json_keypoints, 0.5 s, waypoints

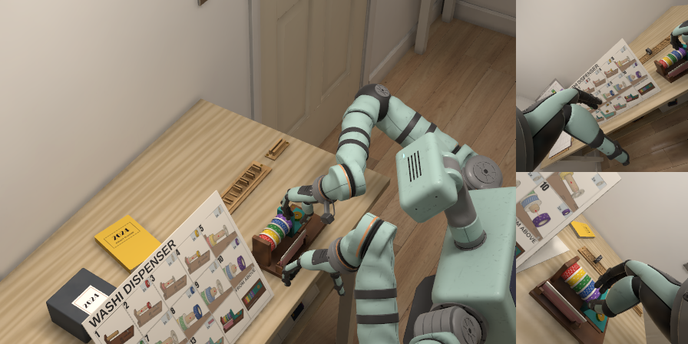R 534 -13 131, 10 -2 -100, 97 -20 10, 20, tips 12 23 104, 20 55 105, 6 55 105. L 404 301 316, 0 0 -100, -100 0 0, 81, tips 13 10 103, 18 -89 104, 3 -90 105. Base. Camera 183 1222 1533, 24 -67 -70, -95 -32 -1
{"right": {"points": [522.0, -11.1, 250.6, 514.1, -8.9, 129.2, 552.9, -17.1, 133.1], "thumb": [12.3, 22.7, 104.3], "index": [19.8, 55.3, 105.2], "middle": [5.6, 55.0, 105.4]}, "left": {"points": [404.1, 301.1, 436.4, 353.7, 300.6, 316.5, 454.3, 300.7, 316.4], "thumb": [12.7, 10.4, 103.3], "index": [17.8, -89.1, 104.3], "middle": [3.4, -89.6, 105.2]}, "base": [0.0, 0.0, 0.000]}

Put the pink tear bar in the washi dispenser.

{"right": {"points": [527.6, -64.0, 290.6, 519.0, -61.9, 169.2, 559.0, -70.3, 173.2], "thumb": [12.4, 21.7, 104.3], "index": [19.7, 55.6, 105.4], "middle": [5.5, 55.3, 105.5]}, "left": {"points": [404.5, 300.0, 436.6, 354.0, 299.6, 316.7, 454.6, 299.8, 316.6]}, "base": [-0.9, 0.1, 0.000]}
